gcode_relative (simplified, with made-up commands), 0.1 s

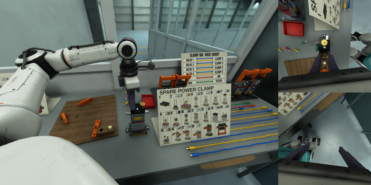R 259 -310 328, 0 0 -100, 0 -100 0, 128. L 403 287 208, 1 0 -100, -63 -78 0, 25. Base. Head 36 36. Camera 140 51 540, 65 48 -59, 59 -81 0

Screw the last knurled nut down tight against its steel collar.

T2 G91 G1 X-0.6 Y0.7 Z-0.1 A0.0 B0.0 C-12.3 S0.4
